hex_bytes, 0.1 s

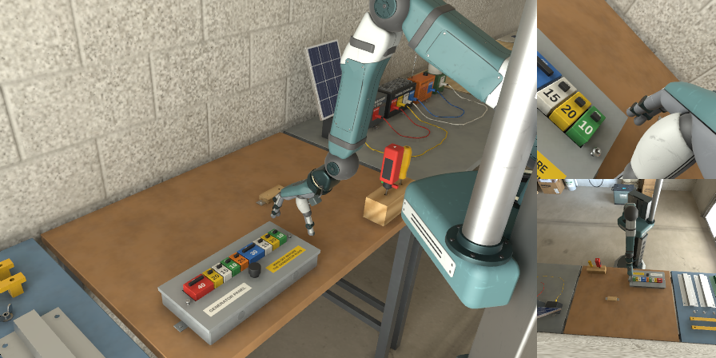R 76 695 980, 0 100 0, -76 0 64, 96, tips 16 -11 123, 21 106 124, 4 105 125. Base. Camera 1588, 1 50 86, 100 -2 0

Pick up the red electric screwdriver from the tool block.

75B7C67A67F07B87FB2DB8098897FC8027D97F48017F1802800800800
